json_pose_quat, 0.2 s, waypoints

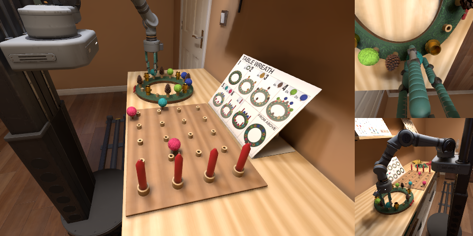R 413 444 74, 1 0 -100, -70 -72 -1, 43. Base. Camera 309 -669 457, 20 80 -56, 97 -23 3
{"arm": {"position": [0.413, 0.444, 0.074], "rotation": [0.003, -0.927, 0.375, -0.003], "gripper": 0.043}, "base": [0.000, 0.000, 0.000]}

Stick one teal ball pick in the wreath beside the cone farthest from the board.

{"arm": {"position": [0.413, 0.444, 0.073], "rotation": [0.003, -0.929, 0.371, -0.003], "gripper": 0.054}}
